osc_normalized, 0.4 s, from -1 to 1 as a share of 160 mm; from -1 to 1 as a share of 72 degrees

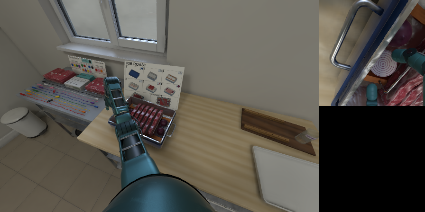R 587 249 56, -10 -22 -97, -40 -89 24, 117, tips 0 -116 131, 36 21 153, -37 21 152. Base. Head 0 47. Camera 110 0 639, 68 0 -73, 0 -100 0

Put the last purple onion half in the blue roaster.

[0.045, 0.078, -0.025, 0.006, 0.023, -0.007, -0.59, 0.000, 0.000, 0.000, 0.000, 0.000, 0.000, 0.000, 0.000, 0.000, 0.000, 0.000, 0.000, 0.000, 0.000]
